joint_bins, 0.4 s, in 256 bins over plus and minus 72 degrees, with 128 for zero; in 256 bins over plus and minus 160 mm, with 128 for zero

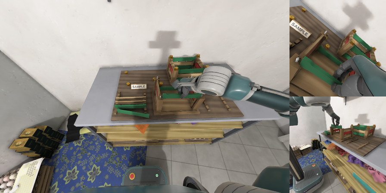R joints 96 74 -92 136 58 -76 66, 452 -224 967, 3 -1 -100, 100 -1 3, 3, tips 15 37 124, 23 55 125, 7 56 125, -10 43 56, -22 42 51. Torso joints 640. Base. Camera 129 -29 1358, 63 0 -77, -2 -100 -2

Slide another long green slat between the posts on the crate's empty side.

127 127 127 128 126 128 128 0 128 128 128 128 128 128 128 128 128 128 128 128 128 128 128 128 128 128 128
